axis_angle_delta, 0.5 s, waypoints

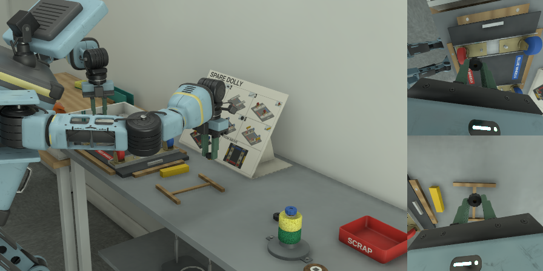R 628 -223 109, -1 -1 -100, 43 -90 0, 28. L 375 223 132, 0 -1 -100, 99 -12 0, 27. Base. Camera -25 -1810 809, 35 87 -35, 93 -37 0

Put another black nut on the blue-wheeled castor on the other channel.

right position: 0.1 -0.1 -0.1; rotation: 0.70 0.71 -0.09 0.1; gripper: 0.0
left position: 0.1 -0.1 0.0; rotation: 0.68 0.74 -0.01 0.1; gripper: 0.0
base: -0.9 1.1 0.0
